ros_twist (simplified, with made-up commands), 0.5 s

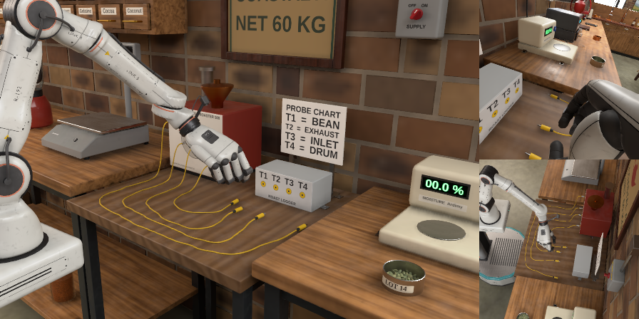R 610 -249 113, 38 -5 -92, -10 -99 1, 13, tips 24 42 154, 24 92 157, 9 62 105, -14 57 94, -31 56 85. Camera -430 -994 580, 78 55 -30, 57 -82 0

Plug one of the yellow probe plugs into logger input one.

twist: {linear: {x: 0.020, y: 0.022, z: -0.129}, angular: {x: -0.01, y: -0.01, z: -0.08}}
gripper: {position: 0.010}
thumb: {thumb_x: 0.000, thumb_y: 0.010, thumb_z: 0.000}
index: {index_x: 0.000, index_y: -0.016, index_z: 0.001}
middle: {middle_x: 0.000, middle_y: 0.000, middle_z: 0.002}
ring: {ring_x: 0.001, ring_y: 0.002, ring_z: 0.000}
little: {little_x: 0.001, little_y: 0.000, little_z: 0.000}
